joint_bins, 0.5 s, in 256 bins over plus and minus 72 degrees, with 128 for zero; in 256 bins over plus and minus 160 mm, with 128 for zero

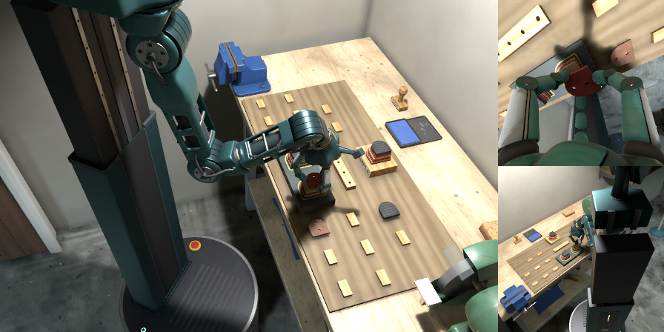R joints -17 5 123 31 -101 140, 386 149 952, 0 -1 -100, -34 -94 1, 44, tips 0 -31 152, 25 15 151, -27 15 152. Torso joints 750. Base. Camera 550 -613 1870, -28 60 -75, 91 41 -1

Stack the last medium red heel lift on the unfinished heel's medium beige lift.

122 124 126 125 136 129 50 128 128 128 128 128 128 128 128 128 128 128 128 128
